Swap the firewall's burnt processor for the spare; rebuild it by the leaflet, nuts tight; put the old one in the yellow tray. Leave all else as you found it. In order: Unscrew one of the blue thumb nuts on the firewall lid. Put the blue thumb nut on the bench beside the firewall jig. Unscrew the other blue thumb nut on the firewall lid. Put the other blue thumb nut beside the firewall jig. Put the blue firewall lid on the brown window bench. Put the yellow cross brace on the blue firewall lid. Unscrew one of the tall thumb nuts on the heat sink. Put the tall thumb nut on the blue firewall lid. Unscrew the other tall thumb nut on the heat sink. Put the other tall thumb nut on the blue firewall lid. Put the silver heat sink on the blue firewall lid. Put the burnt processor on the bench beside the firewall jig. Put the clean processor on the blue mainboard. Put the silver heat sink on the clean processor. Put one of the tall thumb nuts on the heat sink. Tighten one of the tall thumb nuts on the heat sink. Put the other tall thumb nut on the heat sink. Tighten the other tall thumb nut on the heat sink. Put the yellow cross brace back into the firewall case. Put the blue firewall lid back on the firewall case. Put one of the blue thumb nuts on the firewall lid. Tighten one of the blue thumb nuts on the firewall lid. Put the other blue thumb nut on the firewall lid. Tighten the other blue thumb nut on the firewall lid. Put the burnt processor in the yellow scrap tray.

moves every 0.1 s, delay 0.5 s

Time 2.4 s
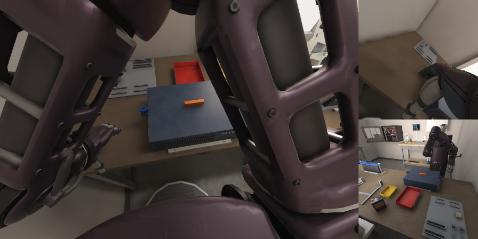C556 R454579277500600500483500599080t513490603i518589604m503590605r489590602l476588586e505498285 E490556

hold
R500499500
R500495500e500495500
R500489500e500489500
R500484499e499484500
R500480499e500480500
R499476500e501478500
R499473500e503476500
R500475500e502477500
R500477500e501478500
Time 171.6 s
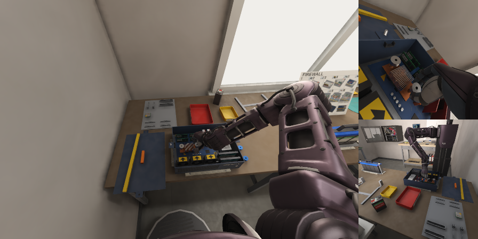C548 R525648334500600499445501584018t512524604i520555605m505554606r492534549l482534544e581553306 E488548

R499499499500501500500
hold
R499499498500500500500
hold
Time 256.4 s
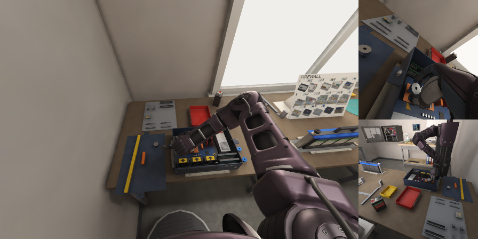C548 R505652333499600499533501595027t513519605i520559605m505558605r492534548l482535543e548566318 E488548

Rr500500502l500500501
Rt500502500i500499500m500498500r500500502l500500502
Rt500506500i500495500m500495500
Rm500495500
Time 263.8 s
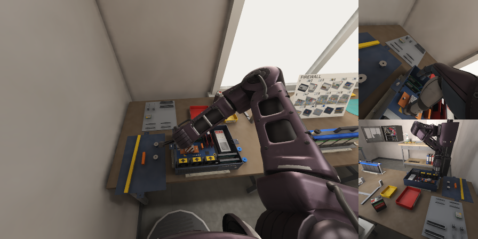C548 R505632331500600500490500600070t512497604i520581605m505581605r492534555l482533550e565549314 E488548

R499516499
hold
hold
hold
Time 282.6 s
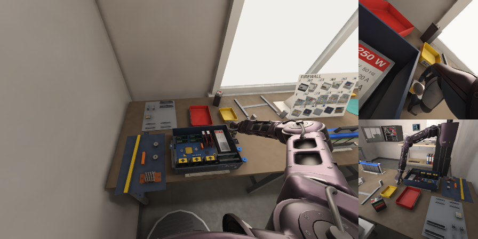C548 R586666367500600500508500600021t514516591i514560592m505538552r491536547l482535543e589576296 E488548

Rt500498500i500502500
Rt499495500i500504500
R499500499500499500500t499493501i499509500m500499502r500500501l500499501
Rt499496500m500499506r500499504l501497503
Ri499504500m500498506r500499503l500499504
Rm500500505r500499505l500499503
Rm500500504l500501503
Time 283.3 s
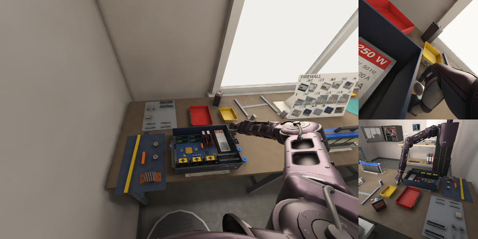C548 R586667367500600500508500600024t513513591i514562592m505538552r491536547l482535543e589576296 E488548

Rm500501503r500499504
R499498498r500500502l501500501
Rm500500501l500500501
Rm500500501r500500501
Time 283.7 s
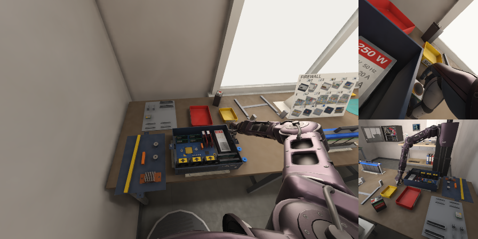C548 R586667368500600500507500600030t512509591i513569592m505536559r491534551l482533546e589576296 E488548

Rl500500501
Rl501499501
hold
R499494499
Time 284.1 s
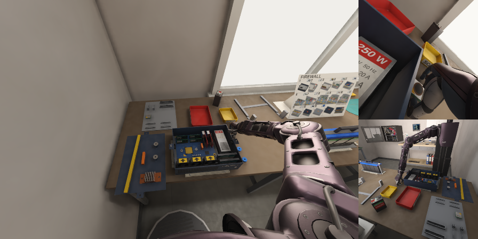C548 R586667367500600500507500600031t512509591i513569592m505537562r491534555l482534548e589576296 E488548

R499485499
R499474498
R499464498
R499457499
R499453499
R498453498e515474487
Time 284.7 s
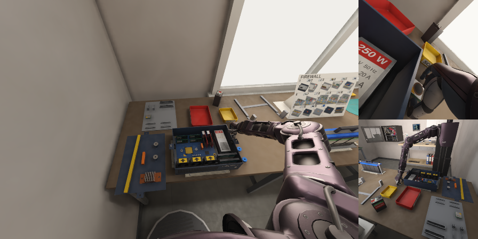C548 R586665367500600500507500600031t512509591i513569592m505537562r491534556l482533550e591574295 E488548

R498455498e512476489
R499461499e509482491
R499470499e507490492
R499480499
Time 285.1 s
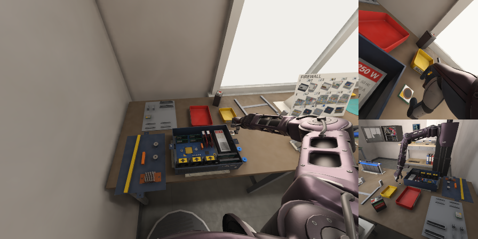C548 R586650368500600500508500600031t512509591i513569592m505537562r491534556l482533550e598564291 E488548

hold
hold
hold
hold
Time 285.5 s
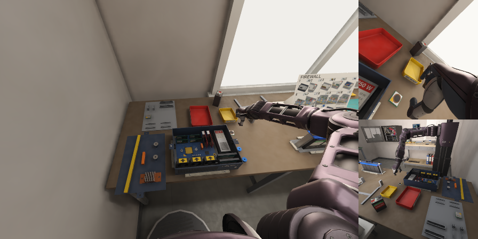C548 R586632367500600500508500600031t512509591i513569592m505537562r491534556l482533550e602556287 E488548

hold
R499499500
hold
hold
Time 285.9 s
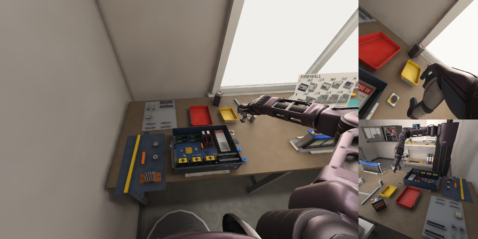C548 R586629367500600500507500600031t512509591i513569592m505537562r491534556l482533550e603556286 E488548

R499500499
hold
B500500501
B502500508
B507500520
B511499535
B515499549
B519500559
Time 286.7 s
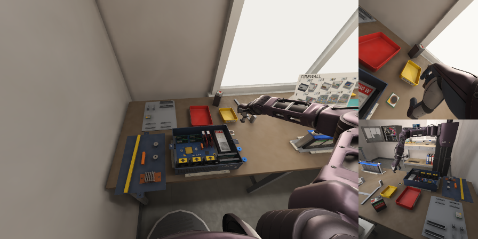C548 R586629367500600500507500600031t512509591i513569592m505537562r491534556l482533550e602556286 E488548

B522500567
B522500571
B522500573
B522500571
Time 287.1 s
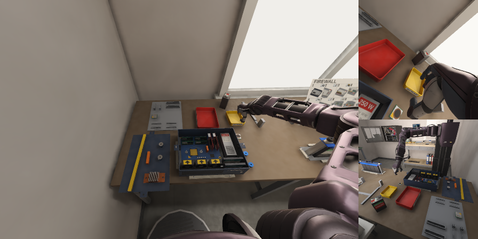C548 R586629368500600500507500600031t512509591i513569592m505537562r491534556l482533550e602556286 E488548

B521500566
B518500558
B514500546
B511499535
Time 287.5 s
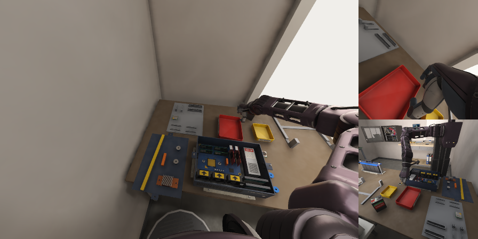C548 R586629367500600500507500600031t512509591i513569592m505537562r491534556l482533550e602556286 E488548

B506499520
hold
hold
hold
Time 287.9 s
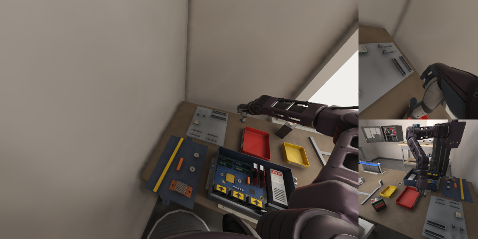C549 R586629367500600500507500600031t512509591i513569592m505537562r491534556l482533550e603555285 E488548

hold
hold
hold
hold
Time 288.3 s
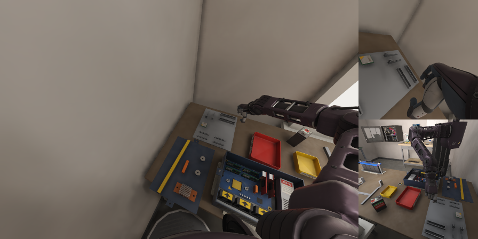C548 R586629367500600500508500600031t512509591i513569592m505537562r491534556l482533550e603556286 E488548

hold
R488499502500503500500
R475499507500507500500
R461499512500510500500
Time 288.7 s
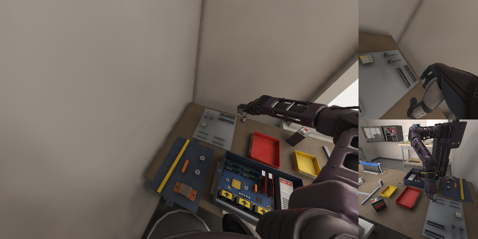C548 R586629367500600500507500600031t512509591i513569592m505537562r491534556l482533550e602556286 E488548

R452499515500512499500
R448499516500514499500
R447499516500514500500e463501534
R447500516501514500500
R449503515501514500500
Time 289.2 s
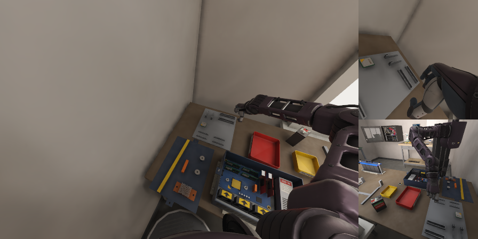C548 R580629370500600500514500599031t512509591i513569592m505537562r491534556l482533550e598556291 E488548

R460519511500511500500
R474536506500507500500
R488547502e474527508
R497549500
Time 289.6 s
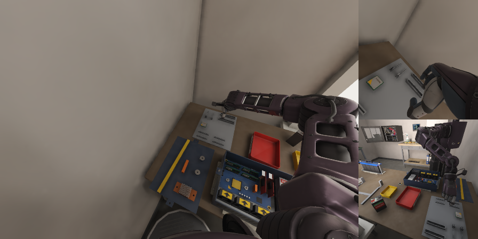C548 R558628376500600500533500594031t512509591i513569592m505537562r491534556l482533550e584556305 E488548

R500542499
R499532498
R499517499
hold
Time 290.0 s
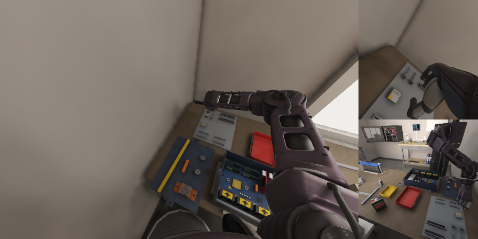C548 R544639381500600500546500589031t512509591i513569592m505537562r491534556l482533550e569565312 E488548

hold
hold
hold
hold
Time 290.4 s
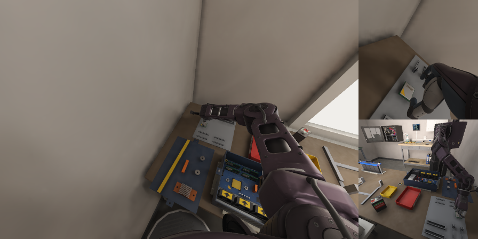C548 R544656381500600500546500589031t512509591i513569592m505537562r491534556l482533550e564575312 E488548

R500498499
hold
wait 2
R498506500500498500500
R497512501500495500500
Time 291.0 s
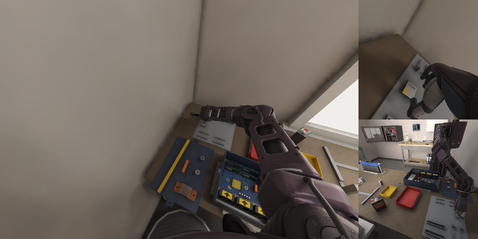C548 R544656381500600500546500589031t512509591i513569592m505537562r491534556l482533550e564575312 E488548

R497515500
R499513499
hold
R499502499
hold
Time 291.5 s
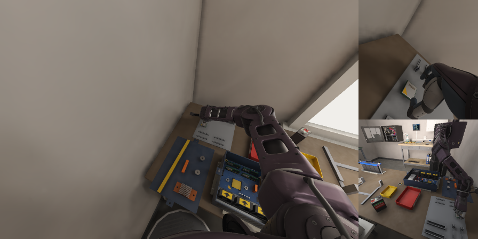C548 R544658382500600500544500590031t512509591i513569592m505537562r491534556l482533550e562577312 E488548

hold
Rt501503500i501496500
Rt501504499
Ri501495500
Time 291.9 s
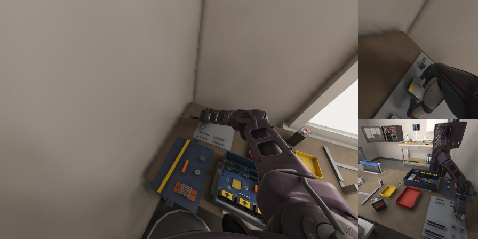C548 R543662382500600500542500591031t512509591i513569592m505537562r491534556l482533550e561579311 E488548

Rt500505500i500495500
Rt500504500i500495500
Ri500495500
Ri501495500
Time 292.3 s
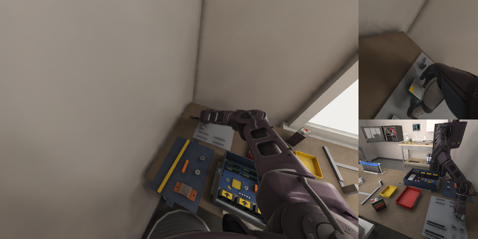C548 R543663382500600500542500591027t513512591i513566592m505537562r491534556l482533550e561579311 E488548

Rt500499500i500498499
Rt500502499i501496498m500500498r500500498l500500499
Rt500505499i501495498m500500497l500500498
Rr500500497l501500498
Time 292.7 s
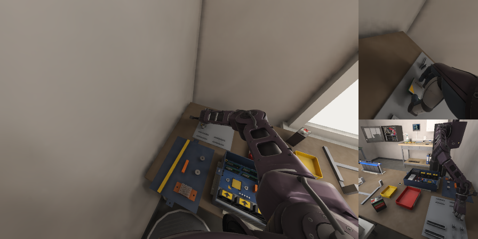C548 R543662382500600500542500591020t513516591i514561592m505537562r491534556l482533550e561579311 E488548

Rt501507498i501493498m500500497l501500498
R500499499r500500498l501500498
R500498499t500506498m500500497r500500498l500500498
R499496499i501492497r500500498l500500498
